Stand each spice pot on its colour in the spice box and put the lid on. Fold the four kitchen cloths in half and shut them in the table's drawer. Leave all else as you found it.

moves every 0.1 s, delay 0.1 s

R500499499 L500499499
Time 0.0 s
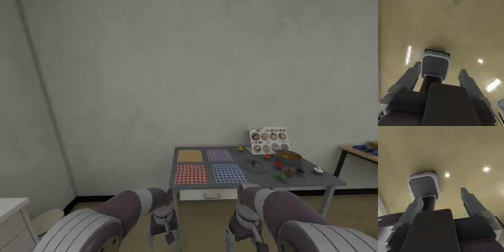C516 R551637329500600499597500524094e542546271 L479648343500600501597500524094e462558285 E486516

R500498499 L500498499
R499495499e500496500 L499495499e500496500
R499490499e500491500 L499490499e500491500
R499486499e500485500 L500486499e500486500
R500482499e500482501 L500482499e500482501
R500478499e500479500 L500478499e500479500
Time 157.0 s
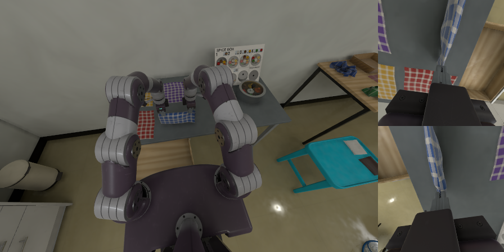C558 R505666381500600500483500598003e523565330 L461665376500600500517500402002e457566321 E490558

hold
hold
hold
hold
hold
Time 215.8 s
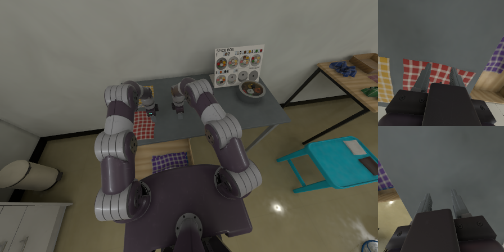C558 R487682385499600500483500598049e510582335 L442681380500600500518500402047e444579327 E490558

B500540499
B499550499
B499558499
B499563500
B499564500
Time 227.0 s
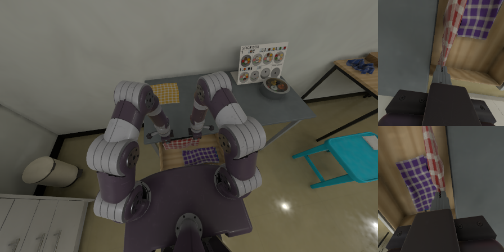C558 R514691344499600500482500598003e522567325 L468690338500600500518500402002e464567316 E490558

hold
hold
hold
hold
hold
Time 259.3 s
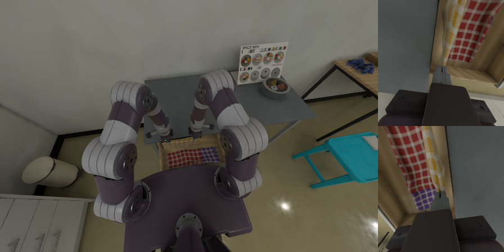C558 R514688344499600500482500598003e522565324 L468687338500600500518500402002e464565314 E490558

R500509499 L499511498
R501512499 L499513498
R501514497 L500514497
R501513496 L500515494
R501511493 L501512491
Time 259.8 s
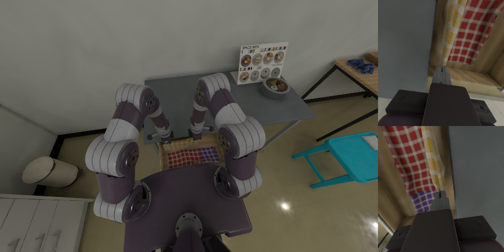C558 R514694343499600500482500598003e521570326 L469693337500600500518500402002e465571317 E490558

R502509489 L501510487
R503507486 L502508485
R503506485 L502508484
R503506485 L502508484
R503507486e495505503 L502509484e503504499
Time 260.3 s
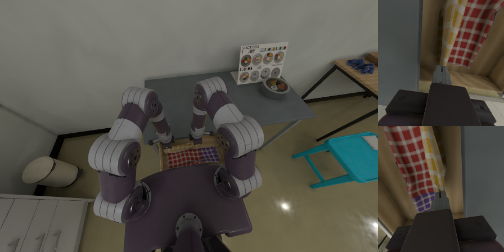C558 R515699337499600500482500598003e520573326 L470699331500600500518500402002e467574317 E490558

R502508486e494506506 L502510485
R502508486500500500500e495507505 L501510486
R503509486 L501511486
R503508486 L502510486
R503508486 L502510485
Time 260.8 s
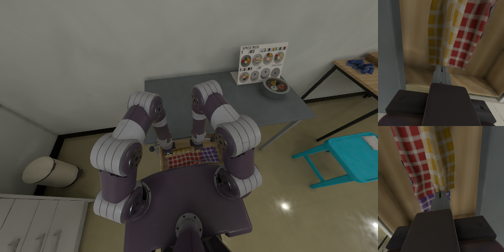C558 R516704330500600500482500598003e517577327 L471705324500600500518500402002e470579317 E490558

R503508486 L502510485
R502509486 L501511485
R502509486 L501511485
R503509486 L502511485
R503508486 L502510485
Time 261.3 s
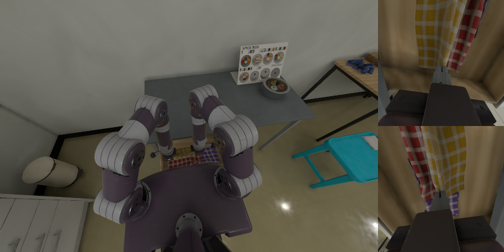C558 R517709323499600500482500598003e515582327 L472711317500600500518500402002e473585317 E490558

R503508486 L502510486
R502508487 L501510486
R502508488 L501510487
R502506489 L501508489
R502504492 L500506490
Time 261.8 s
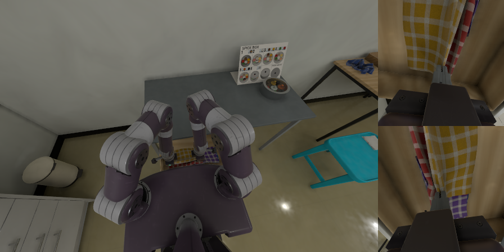C558 R519713316500600500482500598003e513588327 L473716311500600500518500402002e476590317 E490558

R502503494 L500504492
R501502496
hold
Le506504512
R500499500
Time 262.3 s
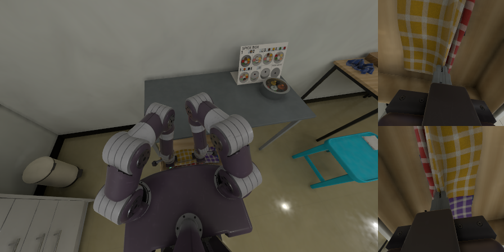C558 R519714314499600500482500598003e512589326 L474717309500600500518500402002e477592317 E490558

hold
hold
R501499497500500500506 L499500495500500500510
R501499494500500500512 L500500493500500501513
R501499493 L501499492
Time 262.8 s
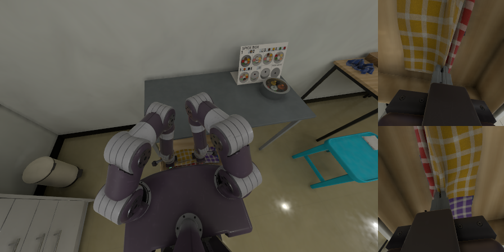C558 R519714314499600500482500598015e512589326 L474718308500600500518500402015e478592317 E490558

R501499492500500499508 L501498492500500500507
R501498492 L501499492
R501498492501500500507 L501499492500500500508
R501498492 L501499492
R501498493 L501498492
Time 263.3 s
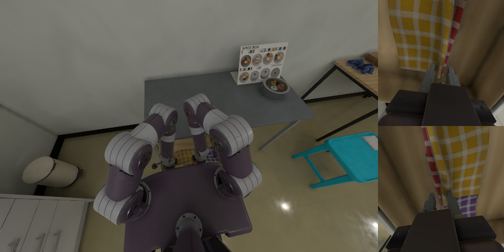C558 R520714310500600500482500598030e510589324 L474717304500600500518500402030e481592316 E490558

R501495495 L501494494
R500490497 L501488497
R500484498 L501482499
R500480498 L500477499
R500478500 L500474501
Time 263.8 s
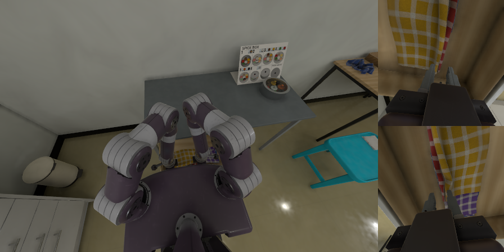C558 R520709308500600501482499598030e511583322 L475711302500600500518500402030e481585313 E490558

R499477503 L499473503
R499477506 L498473506
R498478508 L498473508
R498481508 L499476508
R498483507 L499480507
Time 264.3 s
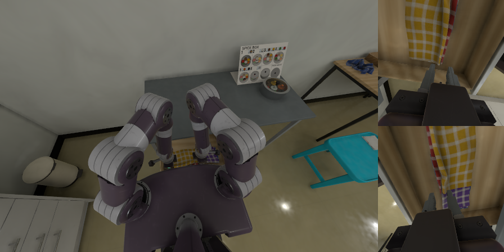C558 R520697311500600501482499598030e515570319 L474697305500600500518500402030e476570309 E490558

R499487505 L499485504
R500491503 L499489503
R500495501 L500494501
L500497500
hold
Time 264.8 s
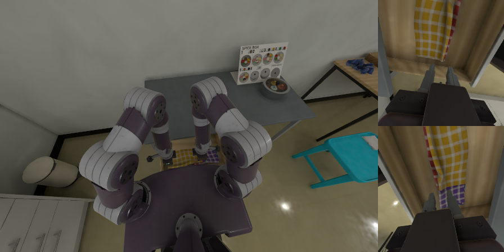C558 R519692313500600501482499598030e517566317 L474692307500600500518500402030e474565307 E490558

hold
B499500500
B493500500
B481500500
R500499497500500500500 B466500500
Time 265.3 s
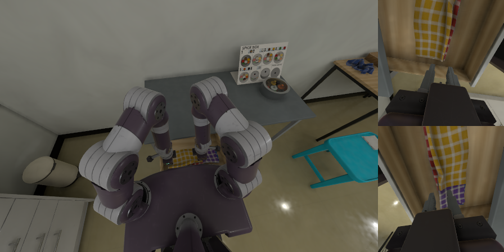C558 R520693312500600500482500598030e517566314 L474692306500600500518500402030e475565304 E490558

B454500500
B445500500
B439500500
R500499501 B437500500
B438500500
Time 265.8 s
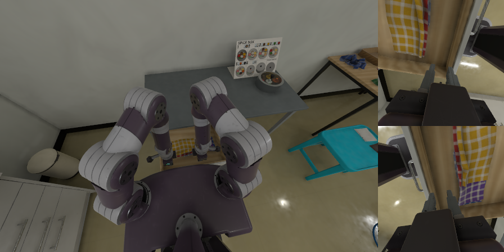C558 R519692313500600500482500598030e517566314 L474691307500600500518500402030e475565304 E490558

B444500500
B453500500
L500500501 B465500499
B478500499
hold
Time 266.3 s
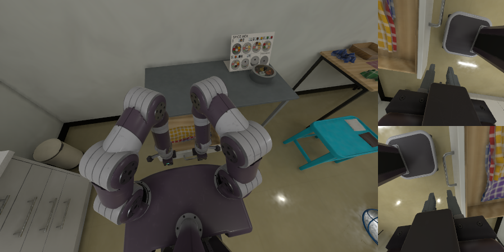C558 R519692314500600501482499598030e517566318 L474691308500600501518501402030e474565308 E490558

hold
hold
hold
hold
R499504498500500500496
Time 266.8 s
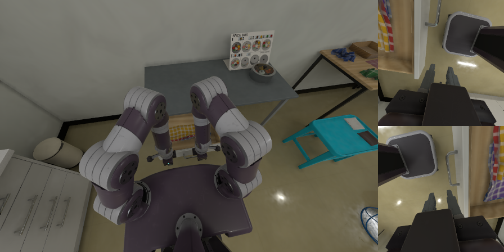C558 R519692313500600500482500598030e517566317 L474692307500600500518500402030e474565306 E490558

R497511499500500500487
R495519499
R494524499500500500492
R493527499
R493528499501500500493
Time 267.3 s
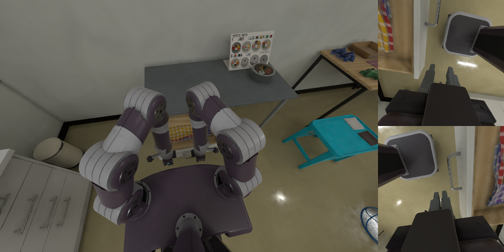C558 R517701313500600500482500598007e511577321 L474692307500600500518500402030e474565307 E490558

R494529499
R495529499
R495525500
R496521499
R498516499
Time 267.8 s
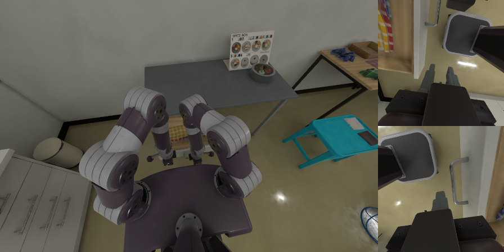C558 R514716313500600500482500598000e506592323 L474692307500600500518500402030e474565307 E490558

R498511500
R498505504
R498501508
R498499514501500501500
R497499518503500502500
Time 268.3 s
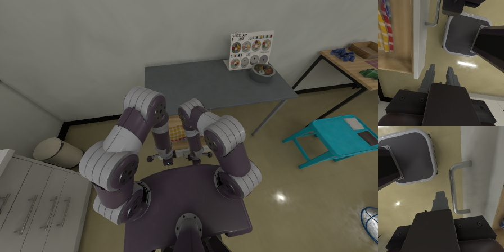C558 R513721316500600500482500598000e507595325 L474692307500600500518500402030e474565307 E490558

R496499521505500503500
R496500523506500503500
R496500523506500503500
R496499523505500503500
R496499523506500503500
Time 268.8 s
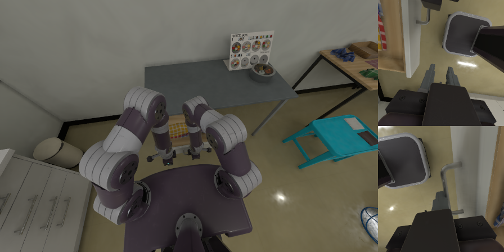C558 R511721327495600509482491598000e511595329 L474692307500600500518500402030e474565307 E490558

R496499523506500502500
R496499522506500502500
R495499523506500502500
R495499523506501503500
R495499523506500503500
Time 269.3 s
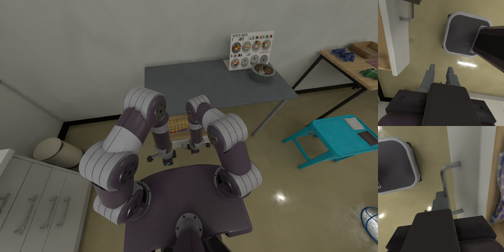C558 R509721339491598518482480596000e513596331 L474692307500600500518500402030e474565307 E490558

R496499522506500502500
R496499522506500502500
R496499522506500502500
R496499523507500502500
R496498522506501502500
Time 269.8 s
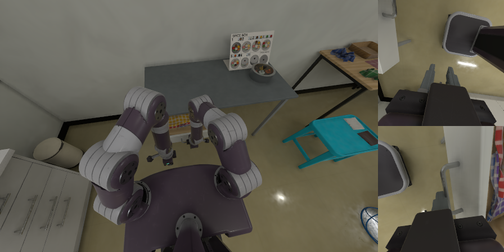C558 R507722351487595528483470594000e515598333 L474692307500600500518500402030e474565307 E490558

R496498522506501502500
R495498523506500502500
R496499522506500502500
R496499522507500502500
R496498522507500502500
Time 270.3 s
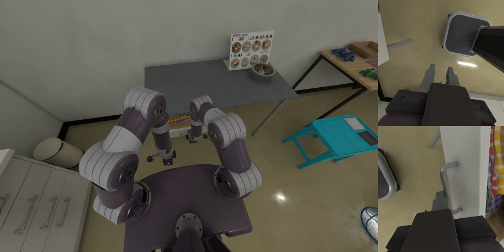C558 R504722363484591538485460590000e517601334 L474692307500600500518500402030e474565307 E490558

R496498522506500502500
R496498522506500502500
R496498522506501502500
R496498522506501502500
R495498523507500502500
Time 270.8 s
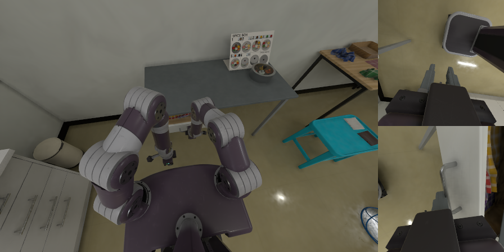C558 R502722376481586548487450585000e518605336 L474692307500600500518500402030e474565307 E490558

R496498522507500502500
R496498521506500502500
R496498521506500502500
R496498519506500501500
R497498516505501501500
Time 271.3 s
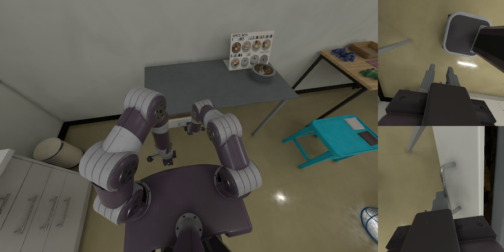C558 R500722387478580557488440579000e519610338 L474692307500600500518500402030e474565307 E490558

R498498512504501501500
R498498508503500501500
R499498504
hold
hold
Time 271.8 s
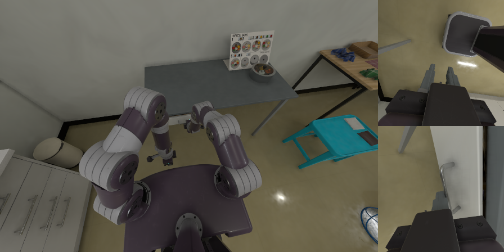C558 R499722392478577560490437577000e519612338 L474692307500600500518500402030e474565307 E490558

hold
R500498500
R499498501
R499498503
R499498505
R499498505
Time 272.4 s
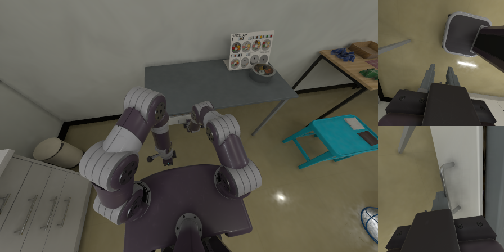C558 R499722394478577560489437577000e519612338 L474692307500600500518500402030e474565307 E490558

R499497505
R499497505
R499497506
R499497505
R499497505
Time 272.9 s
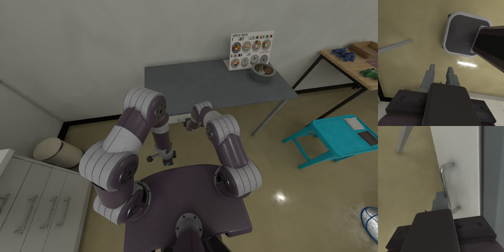C558 R498722397478577560489437577000e519613339 L474692307500600500518500402030e474565306 E490558

R499497504
R499497504
R499497503
hold
hold
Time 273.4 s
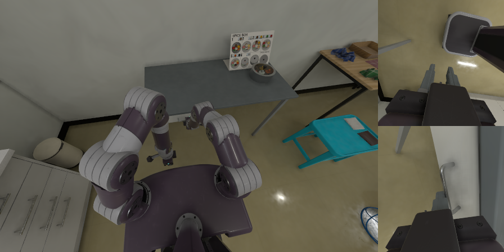C558 R498722399478577560489437577000e519614339 L474692307500600500518500402030e474565306 E490558

hold
R499497501
R499497502
R499497502
R499497502
hold
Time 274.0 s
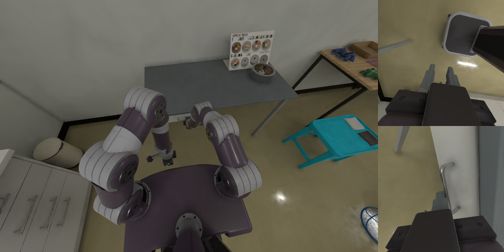C558 R498722400478577560489437577000e519614339 L474692307500600500518500402030e474565306 E490558

hold
hold
R499497503
R499498504
R499498505501501500500
R498498506
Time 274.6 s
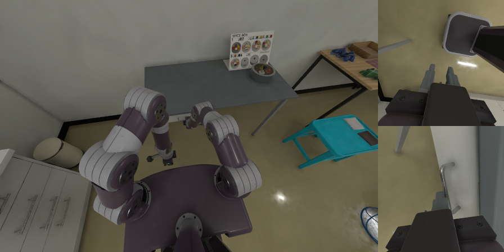C558 R498722400478577560489437577000e519614340 L474692307500600500518500402030e474565307 E490558

hold
hold
R500498500 L500500500500500500508
R501498493500500500500 L500500500500500500516
R503498481499500500500 L500499499
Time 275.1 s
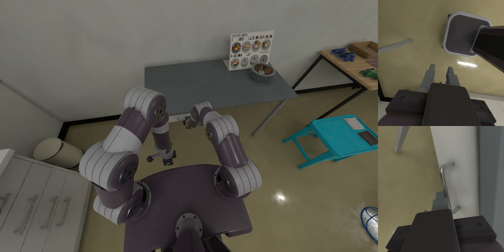C558 R498722400478577560489437577000e519614339 L474692307500600500518500402046e474565307 E490558

R505498469498500500500 L500498498500500500508
R507497466498500500500
R509496467497500499500 L500499499500500500508
R511493469494500498500
R513489471492500497518 L500500500501500500508
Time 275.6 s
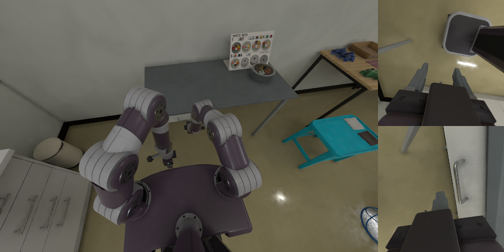C558 R501720385479579557489440579000e519606337 L474691307500600500518500402062e474565307 E490558

R515486471492500497500
R515484471491500496534 L500499498500500500507
R516484472491500496500
R516483473491500496519 L500499499500500500509
R516483472491500496500
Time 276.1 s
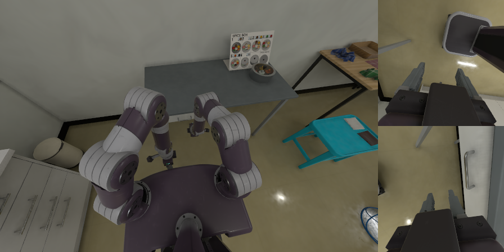C558 R509712371484588546486452587051e522592334 L474692307500600500518500402086e474565307 E490558

R516483472491500496518 L500499500500500500508
R516483472491500496500
R516483472491500496513
R515484474492501496500
R513487478493501497507
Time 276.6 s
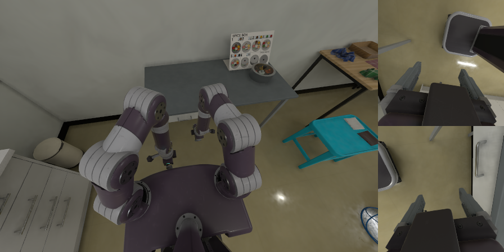C558 R517703358490594532483466593087e525579330 L474691307500600500518500402094e474565307 E490558

R509490483494500498500
R506493488496500498500
R504496493
hold
R500499498499500500500
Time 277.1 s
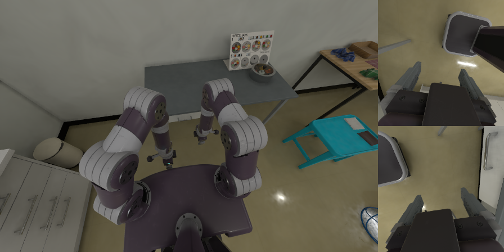C558 R520699352493596526483473595094e527575328 L474691307500600500518500402094e474565307 E490558

hold
hold
hold
hold
hold
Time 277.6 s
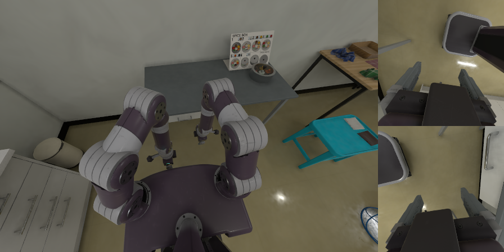C558 R520699352493596525483474595094e527575328 L474691307500600500518500402094e474565307 E490558

hold
hold
hold
hold
hold
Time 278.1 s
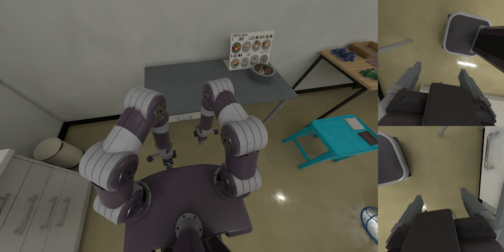C558 R520699352493596525483474595094e527575328 L474691307500600500518500402094e474565307 E490558

done
